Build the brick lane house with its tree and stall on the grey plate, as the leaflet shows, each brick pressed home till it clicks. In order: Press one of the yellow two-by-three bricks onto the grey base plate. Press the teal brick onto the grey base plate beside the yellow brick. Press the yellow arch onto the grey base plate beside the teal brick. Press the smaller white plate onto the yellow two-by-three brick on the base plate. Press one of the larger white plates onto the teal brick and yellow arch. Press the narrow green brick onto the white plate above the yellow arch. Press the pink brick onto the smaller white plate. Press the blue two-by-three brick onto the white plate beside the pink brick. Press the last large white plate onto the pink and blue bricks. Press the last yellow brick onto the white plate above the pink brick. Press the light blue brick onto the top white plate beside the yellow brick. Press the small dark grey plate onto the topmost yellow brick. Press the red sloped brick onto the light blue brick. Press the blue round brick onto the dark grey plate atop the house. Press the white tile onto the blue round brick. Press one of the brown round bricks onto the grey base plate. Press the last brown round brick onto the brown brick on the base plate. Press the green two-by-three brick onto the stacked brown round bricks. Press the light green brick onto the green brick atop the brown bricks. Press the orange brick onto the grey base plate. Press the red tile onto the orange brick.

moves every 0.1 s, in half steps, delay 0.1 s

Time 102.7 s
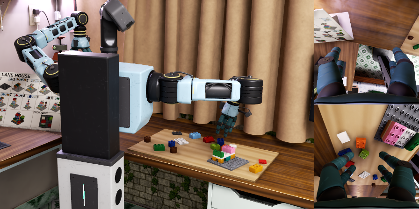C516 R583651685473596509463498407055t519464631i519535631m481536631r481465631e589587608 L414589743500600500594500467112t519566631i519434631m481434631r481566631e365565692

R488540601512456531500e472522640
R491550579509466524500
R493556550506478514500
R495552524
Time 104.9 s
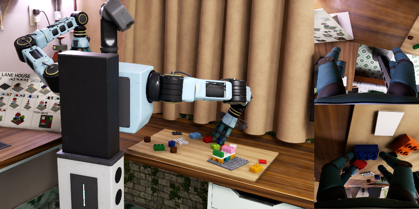C516 R581669703453588504490500401054t519465631i519535631m481536631r481465631e582595632 L414590743500600500594500467112t519566631i519434631m481434631r481566631e365565692

Rt500511500i500488500m500488500r500512500
Rt500504498i500490497m500493498r500506498
Rt500513495i500475491m500482493r500518493
Rt500523491i500463483m500471486r500528486
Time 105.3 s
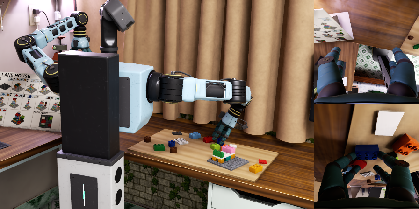C516 R581669703453588504490500401043t519471631i519530632m481522631r481478630e582595632 L414590743500600500594500467112t519566631i519434631m481434631r481566631e365565692

R499488498t500524491i500464484r500525488
R499470496t500528491i500461483m500482491r500518492
R498446480502492501500m500488495r500512495
R496426453502478501500i500460482m500488494
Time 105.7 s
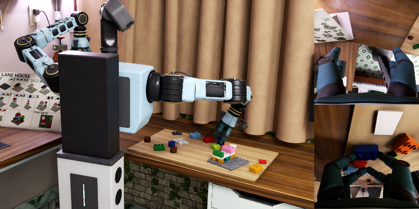C516 R581665703453588504491500400041t519472630i519529631m481506624r481495624e583594631 L414590743500600500594500467112t519566631i519434631m481434631r481566631e365565692

R494418417500460500500
R490424382500444500500
R489438357498432499500i500461483
R487452343498426501500
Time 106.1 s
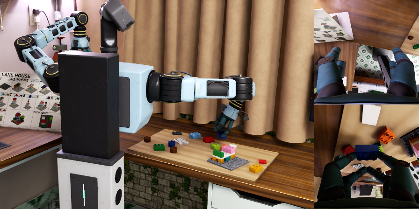C516 R580655690454589496511501401041t519472630i519529631m481506625r481495625e587589618 L414590743500600500594500467112t519566631i519434631m481434631r481566631e365565692

R487464343498424501500t500525491m500489494r500511494
R488476348497426503500
R490488363497432503500
R489498379497440503500
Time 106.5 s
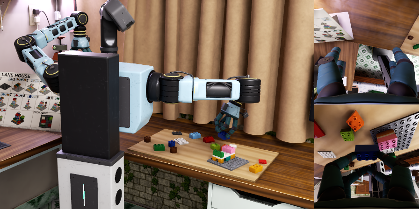C516 R578650666460589479548501412041t519472630i519529631m481506625r481495625e589587602 L414589743500600500594500467112t519566631i519434631m481434631r481566631e365565692

R491512405498454501500
R495524436498468501500
R497526463
hold
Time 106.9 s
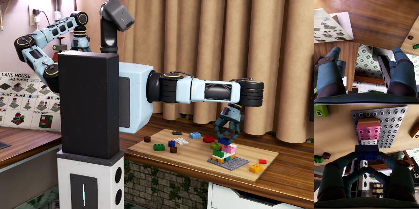C516 R577651652465589469567500426041t519472630i519529631m481506625r481495625e588588594 L414589743500600500594500467112t519566631i519434631m481434631r481566631e365565692

hold
R499502496500498500500
R499500498
hold
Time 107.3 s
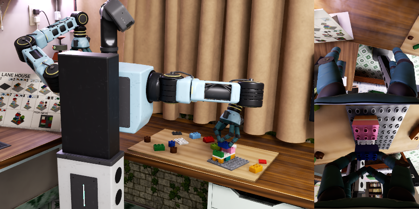C516 R577653651466588468569500428041t519472630i519529631m481506625r481495625e588588594 L414590743500600500594500467112t519566631i519434631m481434631r481566631e365565692

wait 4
R498502501499500498500
R497506503499498496500
R497518503
R498526501
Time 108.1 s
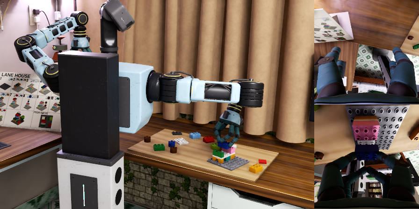C516 R577654651467589467570499428041t519472630i519529631m481506625r481495625e588588595 L414590743500600500594500467112t519566631i519434631m481434631r481566631e365565692

R500528500
R501526498
R501520498
R501516498
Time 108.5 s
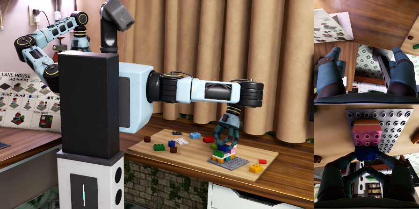C516 R577658652468589467570499428041t519472630i519529631m481506625r481495625e588589596 L414590743500600500594500467112t519566631i519434631m481434631r481566631e365565692

R500512500
R500510500
hold
R499504498
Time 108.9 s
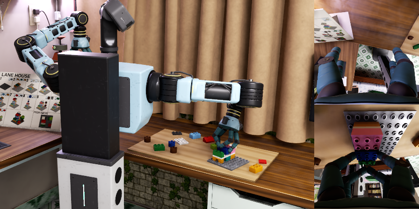C516 R577660652468589467570499428041t519472630i519529631m481506625r481495625e588589597 L414590743500600500594500467112t519566631i519434631m481434631r481566631e365565692

R499504498
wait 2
R499508498
R499514498
R497520495
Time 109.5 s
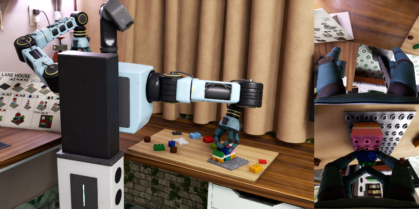C516 R577661652468589467570499428041t518473630i519529631m481506625r481495625e588589597 L414590743500600500594500467112t519566631i519434631m481434631r481566631e365565692

R497524495
hold
R497518495
hold
